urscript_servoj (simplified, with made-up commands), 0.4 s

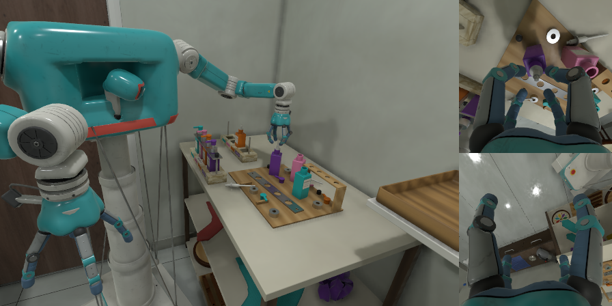R joints 68 46 -69 92 -100 86 148, 485 -202 214, 0 0 -100, 0 100 0, 126, tips 0 -73 123, 72 0 123, 0 72 123, -72 0 123. L joints -20 61 23 104 -115 97 58, 251 607 172, 0 0 -100, 47 88 0, 42, tips 0 28 123, 27 0 123, 0 -28 123, -28 0 123. Torso joints 580. Base. Camera 867 -232 542, -68 62 -40, 66 75 4
right: servoj([1.1871, 0.8070, -1.1968, 1.6034, -1.7448, 1.4972, 2.5830])
right: rq_move(0)
right: set_thumb([0.000, -0.073, 0.123])
right: set_index([0.072, 0.000, 0.123])
right: set_middle([0.000, 0.072, 0.123])
right: set_ring([-0.072, 0.000, 0.123])
left: servoj([-0.3480, 1.0680, 0.3943, 1.8109, -2.0140, 1.6898, 1.0150])
left: rq_move(169)
left: set_thumb([0.000, 0.028, 0.123])
left: set_index([0.027, 0.000, 0.123])
left: set_middle([0.000, -0.028, 0.123])
left: set_ring([-0.028, 0.000, 0.123])
set_torso([0.580])
set_base([0.000, 0.000, 0.0000])

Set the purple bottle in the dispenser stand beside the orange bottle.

left: servoj([-0.3278, 1.0241, 0.3110, 1.7484, -2.0754, 1.6082, 0.9846])
